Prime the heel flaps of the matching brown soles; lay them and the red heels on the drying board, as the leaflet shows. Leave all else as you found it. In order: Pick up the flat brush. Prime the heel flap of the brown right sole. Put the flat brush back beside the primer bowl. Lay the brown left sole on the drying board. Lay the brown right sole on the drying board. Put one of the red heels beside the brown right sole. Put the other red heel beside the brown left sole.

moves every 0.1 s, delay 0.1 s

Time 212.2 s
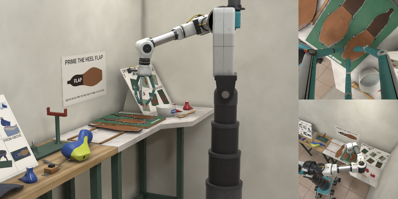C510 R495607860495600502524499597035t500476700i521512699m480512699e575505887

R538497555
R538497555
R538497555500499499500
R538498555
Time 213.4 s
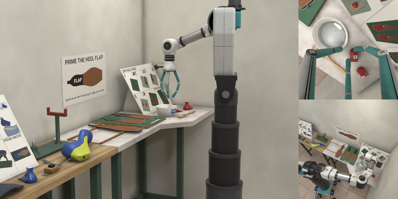C510 R530607914498600500521500598036t500476700i521512699m479512699e610501885

R516508523500500499500
R509504512
hold
hold
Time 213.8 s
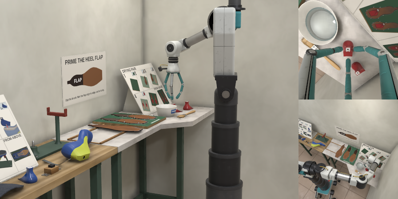C510 R537611924500600499521501598036t500476700i521512699m479512699e610501885

hold
R501503498501500500500
R502509498
R503517497
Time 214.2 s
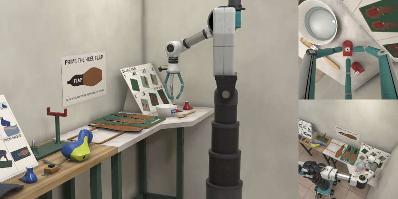C510 R537612924500600500521500598036t500476700i521512699m479512699e610501885

R502521497501501499500
R502521498
R501518498
R501512498
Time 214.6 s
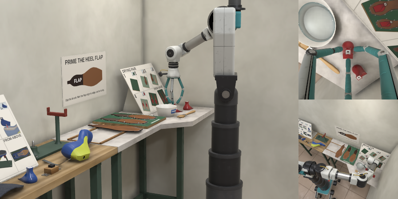C510 R538619923501600501522499598036t500476700i521512699m479512699e607502886

R501507498500500501500
R501503499
hold
hold
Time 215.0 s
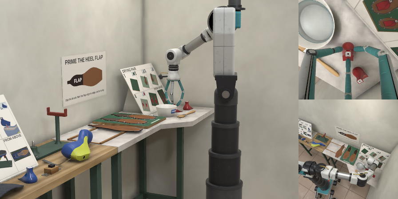C510 R538622924500600501522499598036t500476700i521512699m479512699e606503886

hold
hold
Rt500506500i495497500m505497500
R501498498t500512500i491494500m510494500
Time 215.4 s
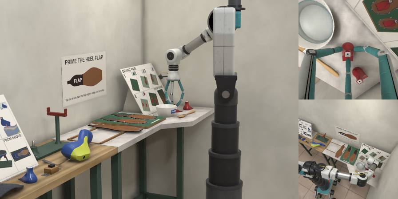C510 R538622924500600501522499598035t500476700i521512699m479512699e606503886

Rt500512500i490494500m510494500
Rt500503499i497498499m503498499
Rt500506497i492495497m507496497
Rt500508496i490494495m510495495
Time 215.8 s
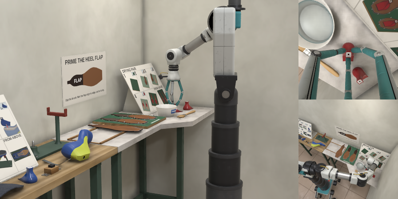C510 R538622924500600501522499598018t500485700i514508700m487507699e606503886

Rm509495497
Rt500507498
Ri491493497
hold
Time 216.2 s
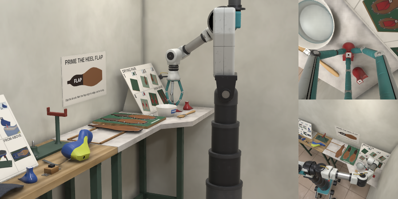C510 R538622924500600501522499598015t500487698i513508699m488507699e606503886

hold
R501497498
R501494498
R501487498
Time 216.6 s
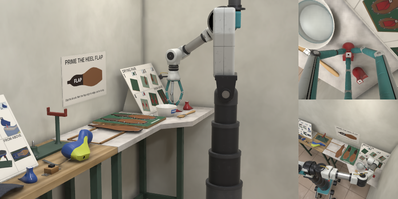C510 R538622923500600501522499598015t500487699i513508699m489507699e606503886

R500479498
R498468494500501500500
R494460489500503500500
R487458478500507500500
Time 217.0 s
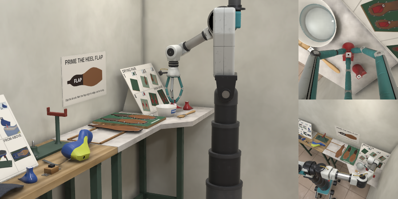C510 R537615923500600501522499597015t500487699i513508699m489507699e608502885

R479461468500510500500
R471472457500512499500
R465482450500512499500
R462492445500513499500
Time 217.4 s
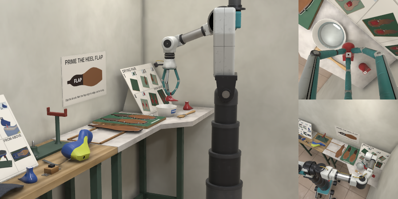C510 R530604912500600501533499594015t500487699i513507699m489507699e611500885

R460497443499513500500
R460499442499513500500
R459499441499513500500
R459499441500513500500
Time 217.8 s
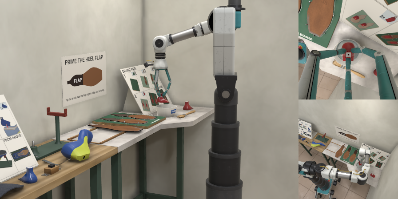C510 R516603894501600501547499588015t500487699i513507699m489507699e602502886

R460499441500513500500
R460498442500513501500e456507501
R460498441500513501500e454504499
R460498442500514501500e450505496
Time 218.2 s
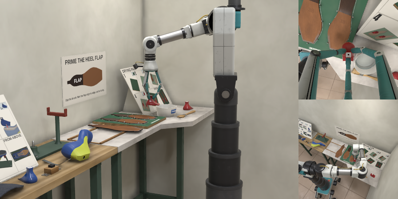C510 R504603877501600500558499581015t500487699i513507699m489507699e588505887

R460499442500514500500e449507494
R461502444500513500500i491492496e448509491
R463507446500513500500
R468515453500512501500
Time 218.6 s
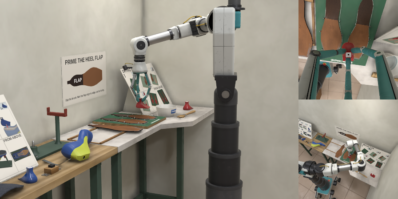C510 R488603855501600501572499570015t500487699i513507699m489507699e570507886

R475523461500511501500
R483525473500508501500
R489521482500506501500
R495512490
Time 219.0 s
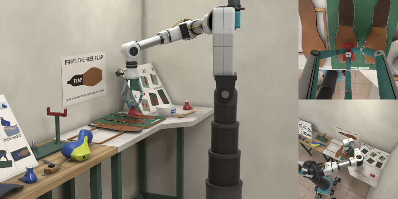C510 R479611843501600501580499560015t500487699i513507699m489506699e556511881

hold
hold
R501499499500500500500
hold
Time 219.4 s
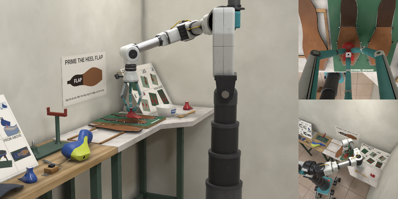C510 R478613841500600501581500559015t500487699i513507699m489506699e553513880

hold
R500500499
R500501499500501500500
R499504500
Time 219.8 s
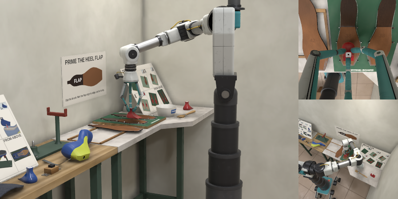C510 R478614842500600501581500559015t500487699i513507699m489506699e553513880

R499506500500502500500
R499508500
R500508500
R501506499
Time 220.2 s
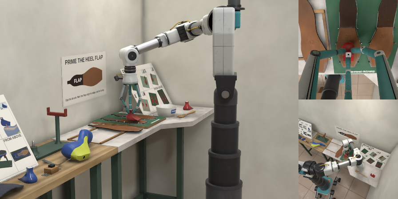C510 R477616842500600500582500557015t500487699i513507699m489506699e553514880

R501504499
hold
hold
hold
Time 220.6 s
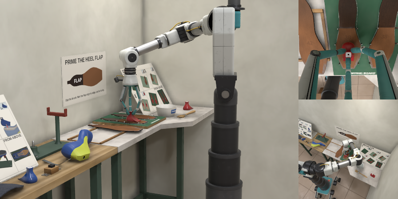C510 R477618842500600500582500557015t500487699i513507699m489506699e552515880

Rt500506498i490493496m507495497
hold
hold
Rt500503499i495497498m503498499
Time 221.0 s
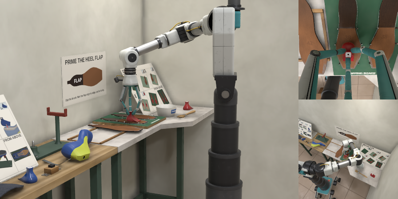C510 R477618842500600500582500557015t500486699i513507699m489506698e552515879

R501499499t500501500i501500500m500501500
Rt500499500i501501500m499501500
Rt500499500i501501500m499501500
Rt500498500i501501500m498501500
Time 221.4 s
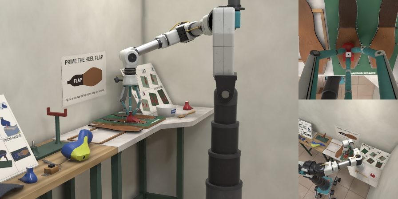C510 R477618842500600500582500557018t500485699i515508699m488507699e552515879

Rt500497500i502501500m498501500
Rt500493500i506503500m493504500
Rt500493500
Rm495503500
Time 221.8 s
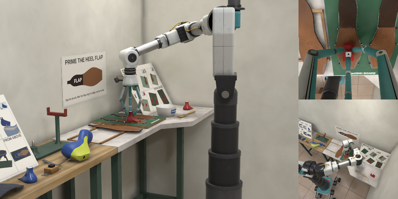C510 R478618842500600500582500557029t500479699i519510699m483510699e552515879

Rm498501501
R501496498m499501501
R501492498i500501500
R504484500
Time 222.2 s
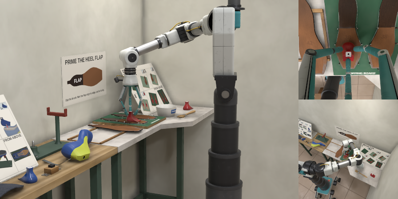C510 R478618842500600500582500557035t500476699i521511699m479512700e552515880

R509475502500501500500
R519472509500503500500
R530474518500505500500
R540481531500507499500
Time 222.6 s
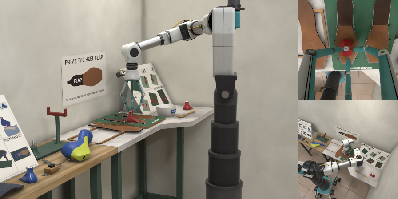C510 R481610844500600500583500556035t500476699i521512699m479512700e556512881

R544488542500509499500
R544494549500509500500
R544497552500509500500
R543498554500509500500
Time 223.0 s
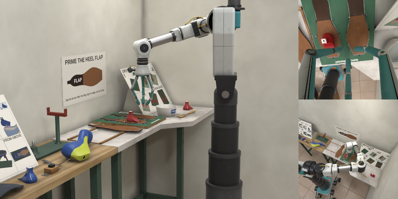C510 R495607858500600500588500547035t500476699i521512699m479512700e573508886

R543497554500509499500
R543497554500509499500
R543497554500509500500
R543497554500509500500
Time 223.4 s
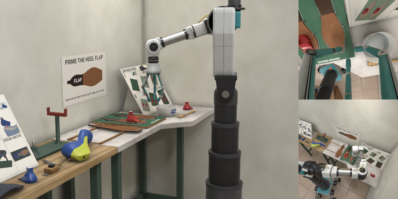C510 R510606877501600500593499538035t500476699i521512699m479512700e591505887

R544497554500509500500
R543498554500509500500
R543498554501509500500
R543498554501509500500
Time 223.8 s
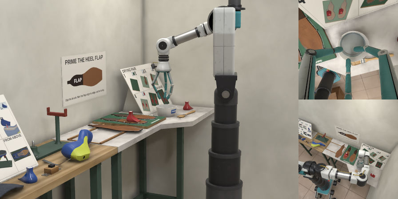C510 R524606895500600499596500528035t500476699i521512699m479512700e606501886

R543497554501509500500
R543497554500509500500
R543498554500509500500
R542500552501509500500
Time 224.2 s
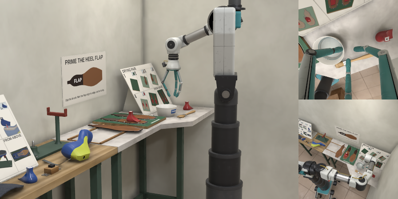C510 R539606914500600499598500517035t500476699i521512699m479512700e614497884

R540503549501509500500e510509498
R537507545501508500500e506513499
R533510542501507500500
R529511535501506500500
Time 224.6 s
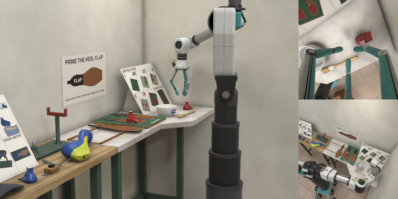C510 R552607931500600499600500507035t500476699i521512699m479512700e619498882

R522509526501505500500
R513505516
R507501507
hold
